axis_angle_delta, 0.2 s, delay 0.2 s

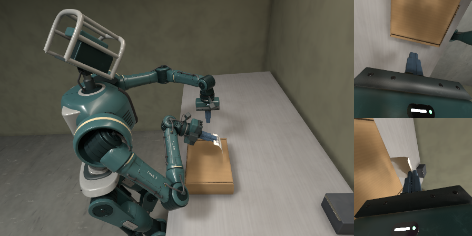R 469 -116 199, 85 -31 -42, 40 -13 91, 0. L 505 41 187, 1 1 -100, -94 34 0, 0. Base. Camera 191 -812 828, 15 82 -56, 96 -25 -11

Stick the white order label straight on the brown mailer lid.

right position: 0.0 0.0 0.0; gripper: 0.0
left position: 0.0 0.0 0.0; gripper: 0.0
base: 0.0 0.0 0.0
